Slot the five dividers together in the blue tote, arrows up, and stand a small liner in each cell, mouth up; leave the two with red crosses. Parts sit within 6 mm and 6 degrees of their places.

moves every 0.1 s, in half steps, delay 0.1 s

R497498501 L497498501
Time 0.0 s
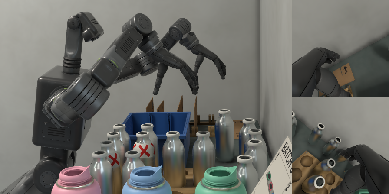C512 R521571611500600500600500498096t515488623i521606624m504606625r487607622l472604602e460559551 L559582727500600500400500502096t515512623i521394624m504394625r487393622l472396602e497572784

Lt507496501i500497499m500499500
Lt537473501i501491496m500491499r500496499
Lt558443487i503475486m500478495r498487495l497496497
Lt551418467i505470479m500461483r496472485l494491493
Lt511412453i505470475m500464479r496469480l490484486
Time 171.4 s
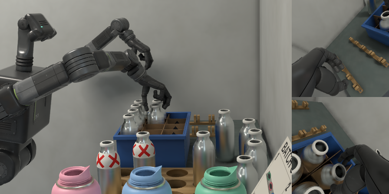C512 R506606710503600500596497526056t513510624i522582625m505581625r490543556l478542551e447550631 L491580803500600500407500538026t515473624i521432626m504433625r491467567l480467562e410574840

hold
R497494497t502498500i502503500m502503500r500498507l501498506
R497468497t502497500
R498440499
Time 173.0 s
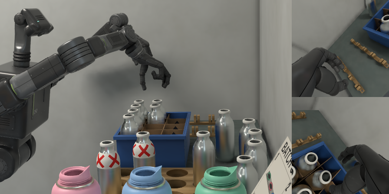C512 R505583710503600501596497526064t515507624i523586625m506586625r490540566l479540559e443542632 L490573803501600500407501538026t515473624i521432626m504433625r491467567l480467562e411571839

R500460500e496474509 L499458497e503466497
R500458500e494468508 L501458498e499462497
R499456497e492466508 L499456497e502462496
R497460497e494468508 L499460497e502466496
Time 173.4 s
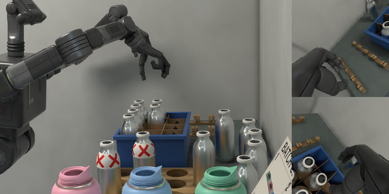C512 R505574710503600501596497526064t515507624i523586625m506586625r490540566l479540559e442536633 L491563803501600500408501538026t515473624i521432626m504433625r491467567l480467562e412563838

R499464497e495472507 L499462497e504470495
R501466498e497474507 L501462498e507472494
R501474498e499476508 L501472498e504476495
Le504494495
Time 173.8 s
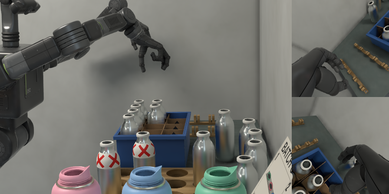C512 R505567710503600501596497526064t515507624i523586625m506586625r490540566l479540559e441529634 L491556803501600500407501538026t515473624i521432626m504433625r491467567l480467562e413556837

R499498497 L499496497
R499500497499500502500 L499500497
L499496497500500500500
hold
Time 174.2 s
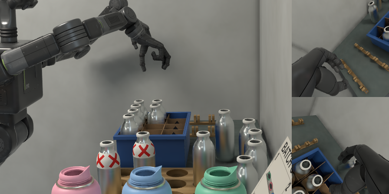C512 R506567710502600500596498526064t515507624i523586625m506586625r490540566l479540559e441527634 L491556803500600500407500538026t515473624i521432626m504433625r491467567l480467562e414555837

hold
B505498500
B514495500
B526491500
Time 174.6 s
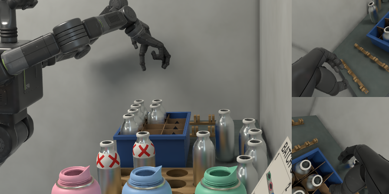C512 R506566709502600500596498526064t515507624i523586625m506586625r490540566l479540559e441527634 L492555803501600500407501538026t515473624i521432626m504433625r491467567l480467562e415555836

R508502492502500501500 B538488500
B547485500
B553483500
B557481500
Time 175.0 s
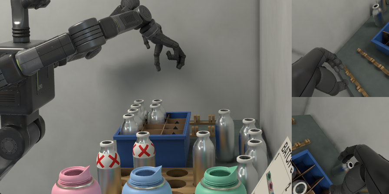C512 R523566701502600501596498526064t515507624i523586625m506586625r490540566l479540559e455527627 L508555795500600500407500538026t515473624i521432626m504433625r491467567l480467562e429555829

B558480500
B555481500
B551483500
B546485500
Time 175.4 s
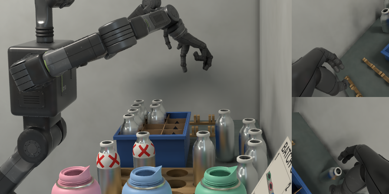C512 R546566690502600501596498526064t515507624i523586625m506586625r490540566l479540559e478527616 L532555784500600500408500538026t515473624i521432626m504433625r491467567l480467562e452555819

L493496501 B537488500
B526492500
B514496500
hold
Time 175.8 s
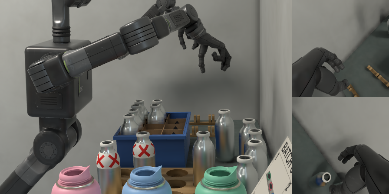C512 R560567684502600501596498526064t515507624i523586625m506586625r490540566l479540559e494527609 L545556778500600500408500538026t515473624i521432626m504433625r491467567l480467562e466555812

hold
hold
hold
hold
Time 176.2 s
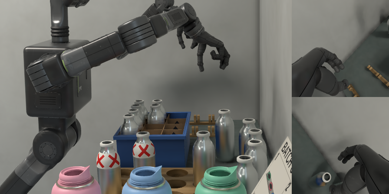C512 R559565685503600501596497526064t515507624i523586625m506586625r490540566l479540559e494527609 L544555778501600500407501538026t515473624i521432626m504433625r491467567l480467562e467555811

hold
hold
hold
hold
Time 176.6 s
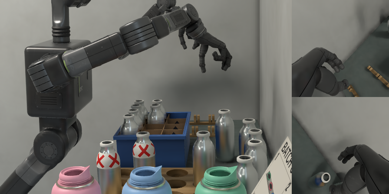C512 R560566684502600501596498526064t515507624i523586625m506586625r490540566l479540559e495527609 L546555777500600500407500538026t515473624i521432626m504433625r491467567l480467562e468555811

hold
R505522493
R514550489
R518572484499500502500
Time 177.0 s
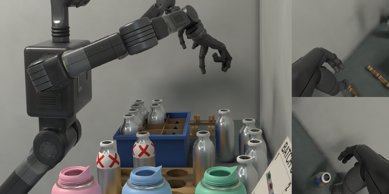C512 R561569684502600501596498526064t515507624i523586625m506586625r490540566l479540559e495528608 L545555778500600500407501538026t515473624i521432626m504433625r491467567l480467562e468555811

R518578484
R521582483499500502500
R520582485
R517570486
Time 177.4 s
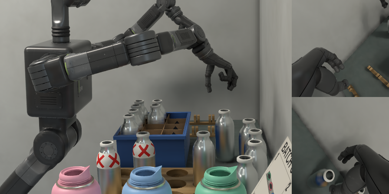C512 R565587680500600500596500526064t515507624i523586625m506586625r490540566l479540559e497537607 L545555778500600500407500538026t515473624i521432626m504433625r491467567l480467562e468555811

R512552488500500500500
R506526492
R500506496
hold
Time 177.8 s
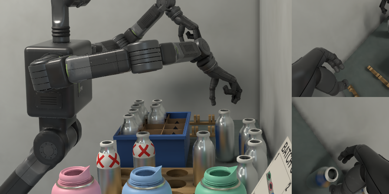C512 R568596679500600500596500527064t515507624i523586625m506586625r490540566l479540559e499543607 L545555777500600500407500538026t515473624i521432626m504433625r491467567l480467562e468555811

hold
R500520500t500503500i500497500m500497500
R503544499t500505500i500495500m500495500
R501554498i500494500m500495500
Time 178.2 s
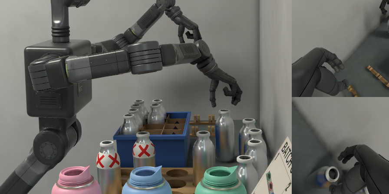C512 R568600679500600500596500527061t515508624i523585625m506585625r490540566l479540559e499544607 L545555778500600500407501538026t515473624i521432626m504433625r491467567l480467562e468555811

R499546497t500504500i500495500m500495500
R496528498t500504500i500495500m500495500
Rt500504500i500495500m500495500
Rt500504500i500495500m500495500
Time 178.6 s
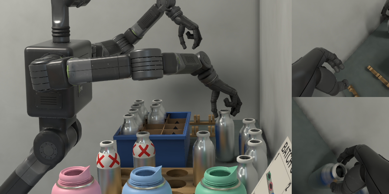C512 R568608679500600500596500527049t515514624i523578625m506578625r490540566l479540559e499549607 L545555777500600500407500538026t515473624i521432626m504433625r491467567l480467562e468555811

R498496499t500504500i500496500m500495500
Rt500504500i500495500m500495500
R499496497t500504500i500496500m500495500
Rt500504500i500496500m500495500
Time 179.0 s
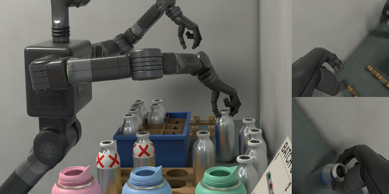C512 R568608679500600500596500527039t515518624i523572625m506572625r490540566l479540559e499549607 L545555778500600500407500538026t515473624i521432626m504433625r491467567l480467562e468555811

Rt500505500i500496500m500495500
Rt500505500i500496500m500495500
R498498499t500500499i500496500m500499500
Rt500504499i500499500m500498499
Rt501510498i500497499m500496498r500500498l500500499
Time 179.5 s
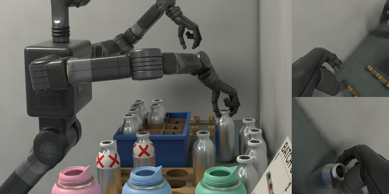C512 R569608679500600500596500527032t515520625i523568625m506567626r490540566l479540559e499549607 L545555778500600500407500538026t515473624i521432626m504433625r491467567l480467562e468555811

R496492498t501516497i499496499m500494498r500500497l501500497
R492464503t501516497i499494498
R487430510i499493498m500493498r500500497
R475408526500492500500r500500497l500500498
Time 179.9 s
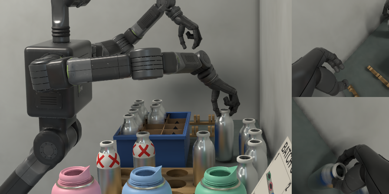C512 R568606679500600500596500526030t515523624i523569625m506567625r490540563l479540557e499548607 L545555777500600500407500538026t515473624i521432626m504433625r491467567l480467562e468555811

R463402540500484500500l500500498
R457402549500482500500m499492497r500500497l500500498
R456404551500484500500l500501498
R452410553500484500500r500501497l500501498
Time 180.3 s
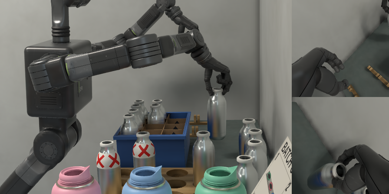C512 R562586687500600500594500535030t515523624i523568625m506567625r490540560l479540555e498538609 L545555778500600500407500538026t515473624i521432626m504433625r491467567l480467562e468555811

R448416558500484500500
R442432566502480501500r500501498l500501498
R435446574502474501500
R430462580500472500500
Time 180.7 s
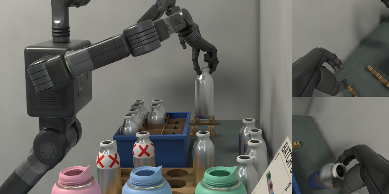C512 R551569700500600500589500547030t515523624i523568625m506567625r490541558l478541552e497529616 L545555778500600500407500538026t515473624i521432626m504433625r491467567l480467562e468555811

R429472582500474500500r499501499
R426478583500472500500e495482557
R430482579500472500500e487472553
R445502561500480500500r500502499e490480543
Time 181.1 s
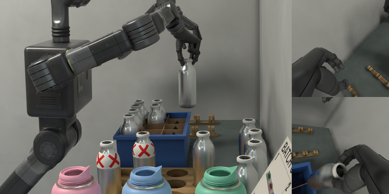C512 R537563718500600500577500564030t515523624i523568625m506567625r490542556l478542551e496525626 L545555778500600500407500538026t515473624i521432626m504433625r491467567l480467562e468555811

R463522538502490501500e498498530
R482522516502496501500
hold
hold
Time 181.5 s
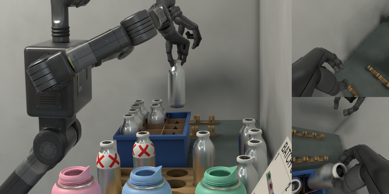C512 R528566728500600500570500571030t515523624i523568625m506567625r490543556l478542551e495523632 L545555778500600500407501538026t515473624i521432626m504433625r491467567l480467562e468555811

hold
R493516495501500498500
R493536490502500496500
R495548491
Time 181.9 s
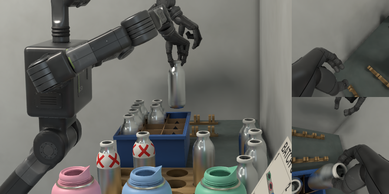C512 R528568727501600500570499571030t515523624i523568625m506567625r490543556l478542551e495524632 L545555778500600500407500538026t515473624i521432626m504433625r491467567l480467562e468555811

R498546495503500499500
R497556497
R497568497e514542502
R496582498e521566503
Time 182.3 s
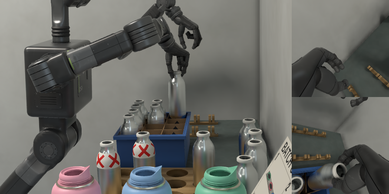C512 R528579727502600501570498571030t515523624i523568625m506567625r490543556l478542551e497529629 L545555777500600500407500538026t515473624i521432626m504433625r491467567l480467562e468555811

R496590498e522590501
R496584498e516586503
R498568499e509574504
R496548498t500514497e505556504
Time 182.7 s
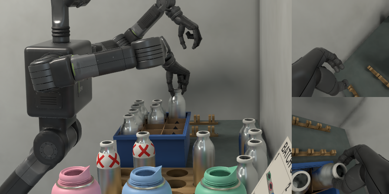C512 R528598727502600501570498571030t515523624i523568625m506567625r490543556l478542551e501545629 L545555778500600500407500538026t515473624i521432626m504433625r491467567l480467562e468555811

R496532498
R499514497
R499502497
hold
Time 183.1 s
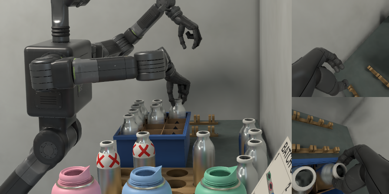C512 R528606727502600501570498571030t515523624i523568625m506567625r490543556l478542551e502553629 L545555778500600500407500538026t515473624i521432626m504433625r491467567l480467562e468555811

hold
Rt497488500i500505501m500503500
hold
Rt497488499i499505500m501503499
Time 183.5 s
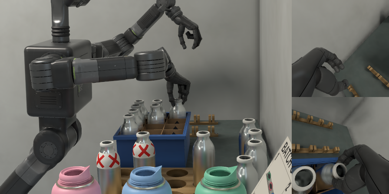C512 R528606727502600501570498571031t514522624i523569625m506567625r490543556l478542551e502553629 L545555778500600500407500538026t515473624i521432626m504433625r491467567l480467562e468555811

Rt498490499i499504500m501503499
Rt499497500i500504500m500504500
Rt500501501i501505500m500505501
Ri500505500m499506501
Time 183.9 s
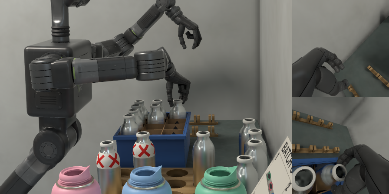C512 R528606726502600501570498571049t511509623i523574626m507571624r490543556l478542551e502553629 L545555778500600500407500538026t515473624i521432626m504433625r491467567l480467562e468555811

Rt500502500i499505500m499505501
Ri498505500m498505500
Rt500499500i499504500m499505500
Ri499503500m499504500
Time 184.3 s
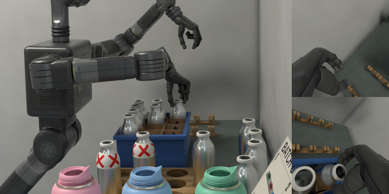C512 R528606726502600501570498571054t512511624i522581626m505578626r490543556l478542551e502553629 L545555778500600500407500538026t515473624i521432626m504433625r491467567l480467562e468555811

Rm499504500
R496494498t504498500i502502500m502504500r500497507l501498506
R496464498t503498500i502502500m502504500
R501434492500502500500t503498500i502502500r500498506
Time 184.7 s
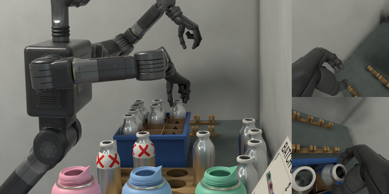C512 R528605726502600501570498571060t513509624i522585626m505584625r490541559l479540554e502553629 L545555778500600500407500538026t515473624i521432626m504433625r491467567l480467562e468555811

R520432465500510500500
R540452434500520500500r500500502l500500502
R555472415500526500500r500500502
R560486408500528500500r500500502l500500502
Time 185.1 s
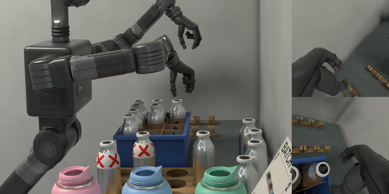C512 R534593718502600501577498564063t515508624i524586626m506586625r490540564l479539558e501546624 L545555778500600500407501538026t515473624i521432626m504433625r491467567l480467562e468555811

R562492405500530500500r500500502
R559494406499530502500
R559494406499528502500
R559494406500528500500
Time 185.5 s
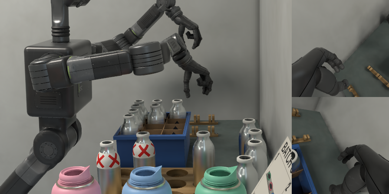C512 R547592698501600501589499546063t515508624i524586626m506586625r490540566l478539559e500545611 L545555777500600500407500538026t515473624i521432626m504433625r491467567l480467562e468555811

R559496406500530500500
R560500404500530500500
R562506405500530500500
R561510407500528500500
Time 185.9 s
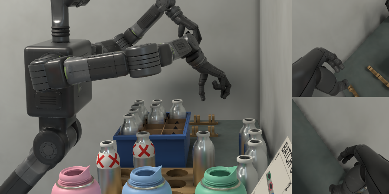C512 R560592678501600501597499526063t515508624i524586626m506586625r490540566l479539559e498545602 L545555777500600500407500538026t515473624i521432626m504433625r491467567l480467562e468555811

R558510408498528499500
R559510406498528499500
R558510408500530500500
R558510408500530500500
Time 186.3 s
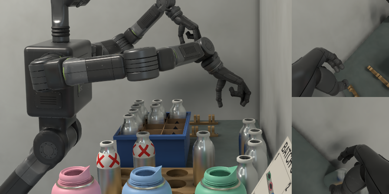C512 R574595658501600500600499505063t515508624i524586626m506586625r490540566l479539559e496547597 L545555778500600500407500538026t515473624i521432626m504433625r491467567l480467562e468555811

R551508420500524500500
R539506436500518500500
R520502465500512500500
R506498487
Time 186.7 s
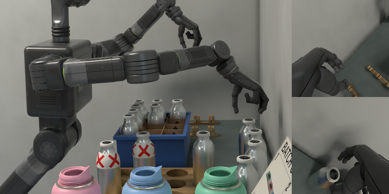C512 R583597644500600501599500490063t515508624i524586626m506586625r490540566l479539559e496549596 L545555777500600500407500538026t515473624i521432626m504433625r491467567l480467562e468555811

hold
hold
R496520498t500503500i500498500m500497500
R495542498t500505500i500496500m500495500
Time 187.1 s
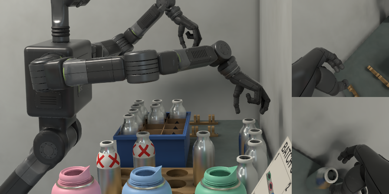C512 R584597642500600500599500487063t515508624i524586626m506586625r490540566l479539559e496549597 L545555778500600500407500538026t515473624i521432626m504433625r491467567l480467562e468555811

R495552498t500505500m500495500
R496544498t500505500i500496500m500495500
R498526499t500504500i500496500m500495500
Rt500504500i500496500m500495500
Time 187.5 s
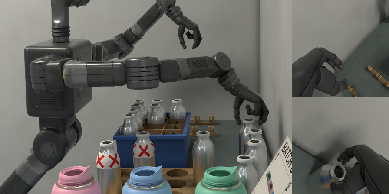C512 R584607642500600500599500487052t515513624i523581626m506580626r490540566l479539559e496553596 L545555777500600500407500538026t515473624i521432626m504433625r491467567l480467562e468555811

Rt500504500i500495500m500495500
Rt500504500i500495500m500495500
Rt500504500i500494500m500495500
Rt500504500i500494500m500495500
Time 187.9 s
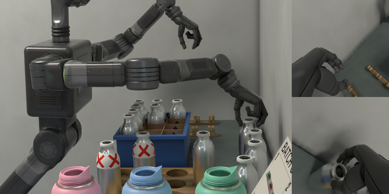C512 R584608642500600500599500487043t515517624i523576626m506574625r490540566l479539559e496554596 L545555778500600500407500538026t515473624i521432626m504433625r491467567l480467562e468555811

Rt500504500i500494500m500495500
R496498498t500504500i500494500m500495500
Rt500504500i500494500m500495500
Rt500499500i500499500m500494500
